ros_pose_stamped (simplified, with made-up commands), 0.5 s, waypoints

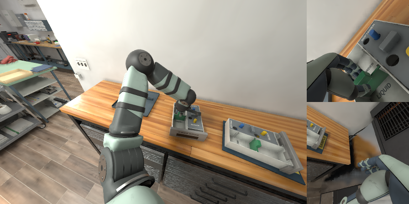R 446 -285 1456, 0 1 -100, 100 0 0, 81, tips 13 -10 103, 18 89 104, 3 90 105, -11 90 102. L 480 389 1095, 1 3 -100, -69 -72 -3, 22, tips 12 -22 105, 17 -57 106, 3 -57 106, -11 -51 102. Base. Head 60 40. Camera 96 75 1585, 38 66 -64, 87 -50 0
right_pose: {position: {x: 0.4455, y: -0.2854, z: 1.4564}, orientation: {x: -0.707, y: -0.707, z: -0.001, w: 0.003}}
right_gripper: {position: 0.0806}
right_thumb: {thumb_x: 0.0126, thumb_y: -0.0104, thumb_z: 0.1033}
right_index: {index_x: 0.0177, index_y: 0.0890, index_z: 0.1043}
right_middle: {middle_x: 0.0033, middle_y: 0.0896, middle_z: 0.1053}
right_ring: {ring_x: -0.0105, ring_y: 0.0899, ring_z: 0.1022}
left_pose: {position: {x: 0.4804, y: 0.3890, z: 1.0954}, orientation: {x: -0.927, y: 0.375, z: 0.000, w: 0.018}}
left_gripper: {position: 0.0220}
left_thumb: {thumb_x: 0.0121, thumb_y: -0.0221, thumb_z: 0.1046}
left_index: {index_x: 0.0168, index_y: -0.0565, index_z: 0.1057}
left_middle: {middle_x: 0.0035, middle_y: -0.0568, middle_z: 0.1057}
left_ring: {ring_x: -0.0106, ring_y: -0.0514, ring_z: 0.1023}
base: {forward: 0.0000, left: 0.0000, turn_left: 0.000}
head: {pan: 1.050, tilt: 0.697}

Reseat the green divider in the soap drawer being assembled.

right_pose: {position: {x: 0.4456, y: -0.2853, z: 1.4564}, orientation: {x: -0.708, y: -0.707, z: -0.002, w: 0.002}}
right_thumb: {thumb_x: 0.0125, thumb_y: -0.0103, thumb_z: 0.1033}
left_pose: {position: {x: 0.4811, y: 0.3890, z: 1.1094}, orientation: {x: -0.927, y: 0.375, z: 0.000, w: 0.018}}
left_gripper: {position: 0.0265}
left_thumb: {thumb_x: 0.0121, thumb_y: -0.0192, thumb_z: 0.1045}
left_index: {index_x: 0.0178, index_y: -0.0589, index_z: 0.1057}
left_middle: {middle_x: 0.0035, middle_y: -0.0589, middle_z: 0.1058}
left_ring: {ring_x: -0.0105, ring_y: -0.0593, ring_z: 0.1023}
